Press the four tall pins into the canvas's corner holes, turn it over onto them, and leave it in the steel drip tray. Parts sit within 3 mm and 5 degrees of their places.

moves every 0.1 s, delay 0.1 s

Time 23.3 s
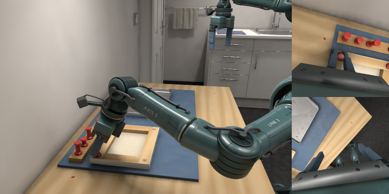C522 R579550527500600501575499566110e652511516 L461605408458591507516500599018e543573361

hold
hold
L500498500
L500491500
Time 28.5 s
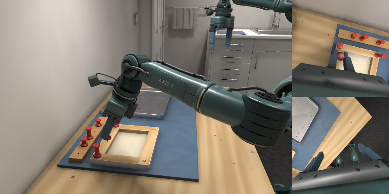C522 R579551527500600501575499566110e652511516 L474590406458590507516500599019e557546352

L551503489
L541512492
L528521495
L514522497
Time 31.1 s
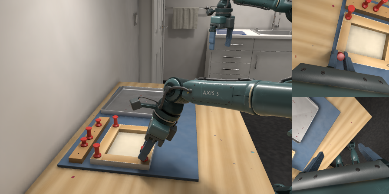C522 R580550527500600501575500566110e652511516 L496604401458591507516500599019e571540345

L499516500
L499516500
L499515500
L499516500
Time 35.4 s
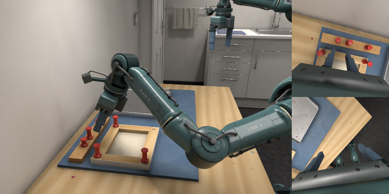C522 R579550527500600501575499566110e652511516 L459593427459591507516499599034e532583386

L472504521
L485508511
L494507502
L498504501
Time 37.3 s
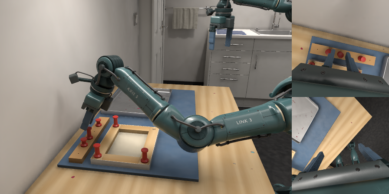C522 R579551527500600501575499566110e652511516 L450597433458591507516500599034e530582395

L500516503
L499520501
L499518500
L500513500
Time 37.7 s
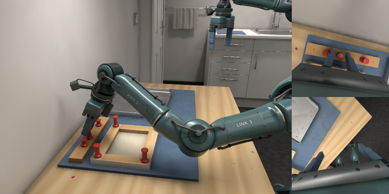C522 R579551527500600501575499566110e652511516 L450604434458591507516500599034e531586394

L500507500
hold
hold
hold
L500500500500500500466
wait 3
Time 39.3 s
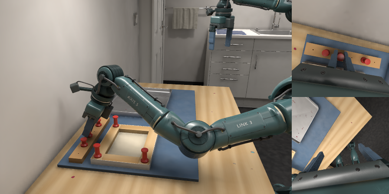C522 R579551527500600501575499566110e652511516 L450602434458591507516500599018e531586394

L518463502
L536476505
L549490505e507507473
L553498506499500500500e509500465
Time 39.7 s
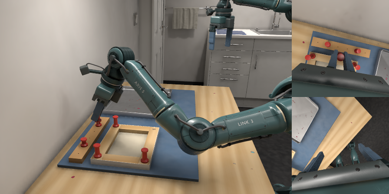C522 R579551527500600501575499566110e652512516 L463590436458590507516500599018e531584390

L554500506e510489462
L555501507e511482463
L556501507
L556502507
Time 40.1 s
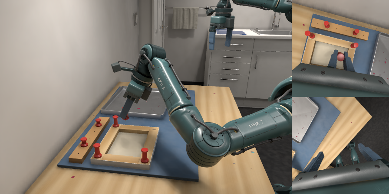C522 R579550527500600501575499566110e652512516 L486590439457590507516500599018e535578376

L549508506
L537517504
L523522503
L510520502
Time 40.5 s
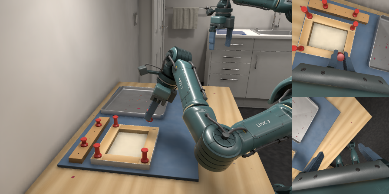C522 R579551527500600501575499566110e652512516 L502595440458591507516500599018e538576369

L503514501
L500508500500500500500
hold
L500501500
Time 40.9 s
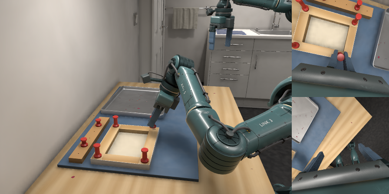C522 R579551527500600501575499566110e652512516 L503599441459591507516500599018e539576368

hold
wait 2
L500494500
L500487501
L502480510e489509522
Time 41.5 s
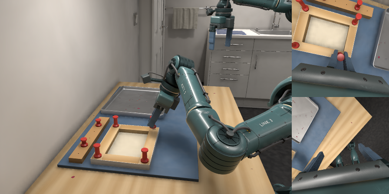C522 R579551527500600501575499566110e652512516 L503598441458591507516500599018e539576369

L504480518e486508528
L504497519e490501521
L503515514e497499507
L501521507e502501496
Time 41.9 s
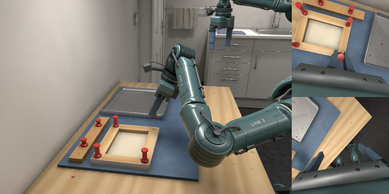C522 R579551527500600501575499566110e652512516 L504594447458591506516500599018e535578377

L500515503
L500509500
L500505500
hold
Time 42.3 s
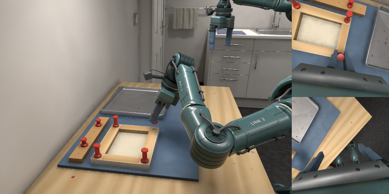C522 R579551527500600501575499566110e652511516 L504600448458591507516500599018e536578375

hold
hold
L500502500
L500505500
L500507500
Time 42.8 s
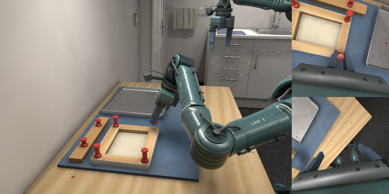C522 R579551527500600501575499566110e652511516 L504600448458591507516500599018e536578375

L500507500
L500506500
L500506500
L500506500
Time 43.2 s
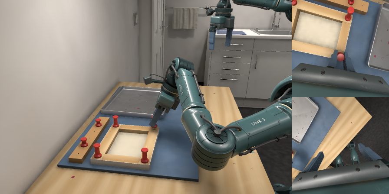C522 R579551527500600501575499566110e652511516 L504603448458591507516500599018e536578374

L500506500
L500506500
hold
hold
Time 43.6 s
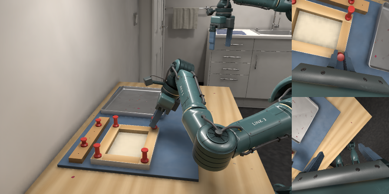C522 R579550527500600501575500566110e652511516 L504604448458590507516500599018e536578374

hold
L499508500
L499512500
L499515500
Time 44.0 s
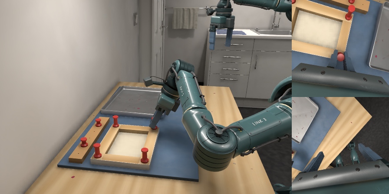C522 R580550527500600501575500566110e652511516 L504604448458590508516499599018e537578373

L499518500
L499519500
L499518500
hold
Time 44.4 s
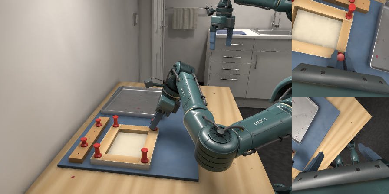C522 R580550527500600501575500566110e652511516 L504605448457590508516499599018e537578372

L499517500
L499513500
L500507500
L500503500
L500499500
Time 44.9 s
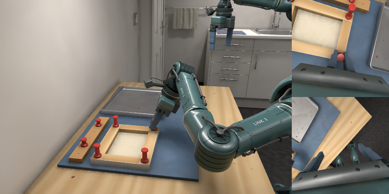C522 R579551527500600501575500566110e652511516 L504605448458590507516500599018e537579373

L500498500
hold
hold
hold
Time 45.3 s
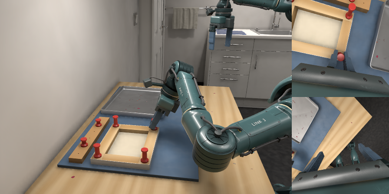C522 R579550527500600501575499566110e652511516 L504605448459591507516500599018e537579374

L500500500500500500540
hold
L500500500
hold
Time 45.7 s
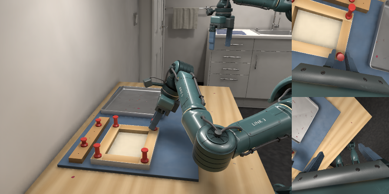C522 R579550527500600501575499566110e652511516 L504605448459591507516500599039e537579374

hold
hold
hold
hold
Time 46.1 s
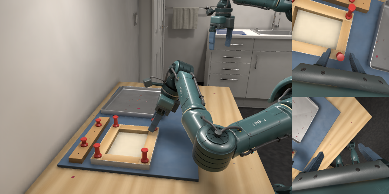C522 R579550527500600501575499566110e652511516 L504605448459591507516500599058e536579374

R499501500 L500499500
R492505500501501503500 L500493500
R483511499502502507500 L499485500
R472518497503504512500 L495475501500500497500
R463523495504505516500 L489470503499500494500e490497521
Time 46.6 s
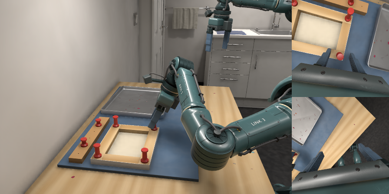C522 R573555527491600504577505564110e651511517 L503599448460591507516500599058e535579376

R459524493503505518500 L478478505498501489500e489493524
R460523491502504519500 L470493506497502485500e489490527
R461521489501504520500 L470507506497502485500e492490522
R463520487500504520500 L476515505498502488500
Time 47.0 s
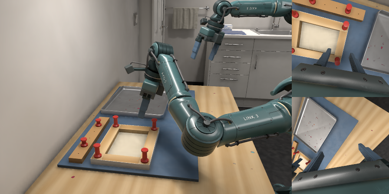C522 R556565523466593508577523559110e650513516 L493595451478597504518500598058e531575387

R467517485498503520500 L486517503499501493500
R470515483497502520500 L495515501
R473513482495501520500 L499509500
R477510480494500519500 L500505499
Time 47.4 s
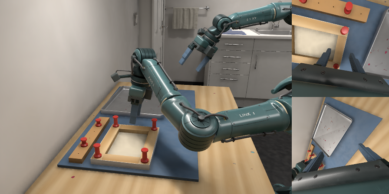C522 R543571516441580506569546555110e649513516 L489600451484599503519500598058e530576389

R483508483495500515500
R488505488496500511500
R494502494498500506500
R498501498499500502500
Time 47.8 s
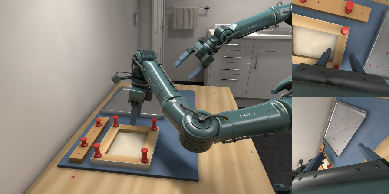C522 R538574511428570502560560552110e649513516 L489601451484599503519500598058e531576388

hold
hold
R500500500500500500460 L499505500
R500500500500500500460 L499510500500499500500
R500500500500500500460 L500517499
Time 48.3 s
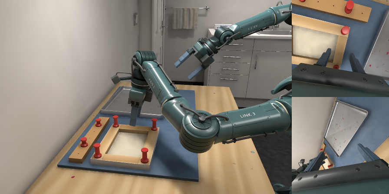C522 R538573511428570501560561552096e649513515 L489603451484599503519500598058e531577388

R501500500500500500460 L500520499
R500500500500500500460 L500519500
R500500500500500500468 L500514500
L500507500
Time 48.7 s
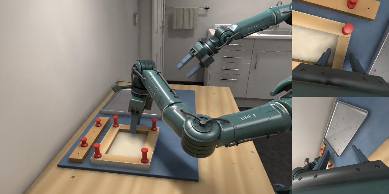C522 R538573511428570501560561552064e649513515 L489610451484599503518500598058e531578386

hold
hold
hold
L500500500500500500460
L500500500500500500460
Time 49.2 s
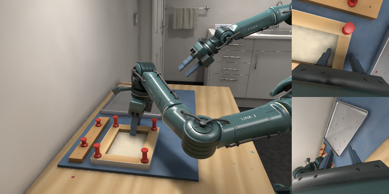C522 R538573511428570501560561552046e649513515 L489611451484599503518500598058e532579386

L500500500500500500460
L500500500500500500460
L500500500500500500460
hold
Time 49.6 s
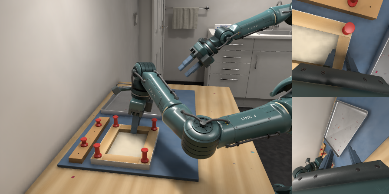C522 R538573511428570501560561552046e649513515 L489611451484599503518500598032e532579386

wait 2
R499501498499500502500 L500496500
R496503494497500505500 L500489500
R494504488495499508500 L500475500
R493504482493499512500 L500461500
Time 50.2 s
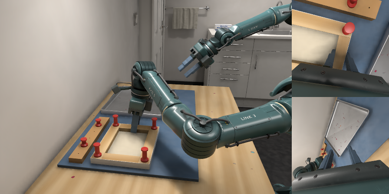C522 R537574509425566499557565551046e648513515 L489608451484599503518500598031e531578387

R494503478491499515500 L502451503500499500500e494481516
R496501477489498515500 L505447507500497500500e494474517
R499500477488497514500 L510451516499494500500e496468521
R501499477488497514500e497501498 L515459527499491501500e497464525
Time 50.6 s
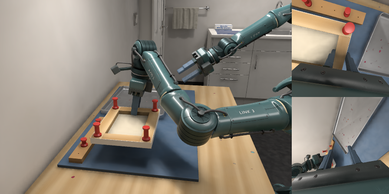C522 R534575500414549489541581542046e647512511 L490588453484599503515499599031e529568394

R505498477487497514500 L519468536499487501500e499465529
R508497479487496513500e501509515 L522477542500485500500e501470533
R510494480486496513500e502510522 L525483546500484500500e502475538
R512494481486496512500 L525487547500483500500e505476539
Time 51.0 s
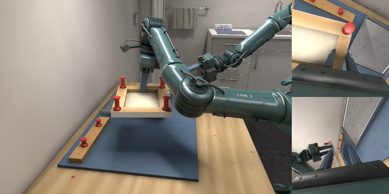C522 R537574491407529477522594527046e647515515 L498576468484599499495500600031e529555408

R514493481486496511500 L525489546499483500500e509473539
R516491482486495511500 L524489544499484500500e513470538
R516491485487495510500 L521490537500487500500e514472532
R513493490490496507500 L514493525500491500500e512479521
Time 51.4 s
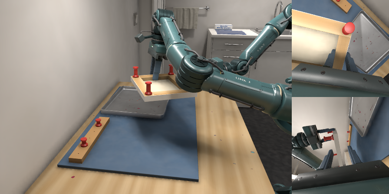C522 R543571483406508468505600508046e648520524 L508571487484599495471500596031e534544423

R508495494494498504500 L507496513500495500500e508487511
L503498506e505492505
R501499499 L502499503e503495502
hold
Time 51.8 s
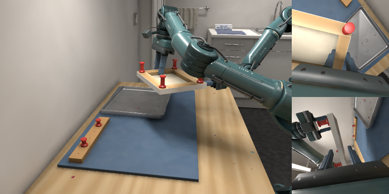C522 R546570481406500465500600500046e648521526 L511570492484599494465500594031e536540426

hold
hold
R493498498500499500500
R486496495501498500500
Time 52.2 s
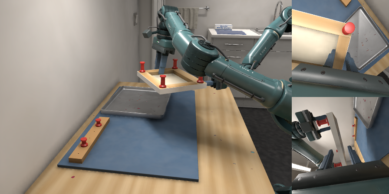C522 R546569481406500465500600501046e648521526 L511570493484599494465500594031e536539426

R477496492
R472498490501499500500
R474499490500499500500
R481499492
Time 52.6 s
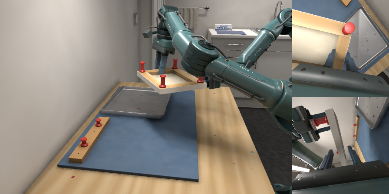C522 R536568477407501463500600502046e642525523 L511570493484599494465500594031e536539426

R490500496
hold
hold
hold
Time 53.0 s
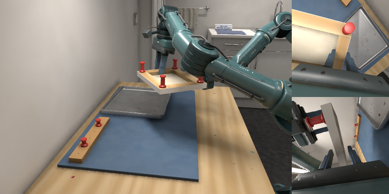C522 R532568476407501463500600502046e640526522 L511570493484599494465500594031e536539426

hold
R500500500500500500460
R500500500500500500460
R500500500500500500460
hold
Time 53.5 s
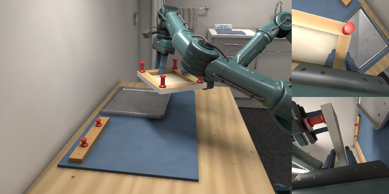C522 R532568476407501463500600502023e640526522 L511570493484599494465500594031e536539426

hold
hold
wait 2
L500500500500500500527
hold
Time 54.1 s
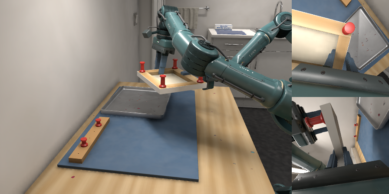C522 R532568476407501463500600502018e640526522 L511570493484599494465500594031e536539426

hold
R500499500500500501500
hold
hold
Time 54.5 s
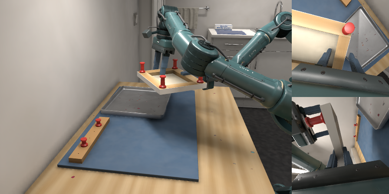C522 R532568476407501463500600502018e640526522 L511570493484599494465500594058e536539426

L500496500
L500489500e505490502
L501476500e512478504
L501462500e519469507
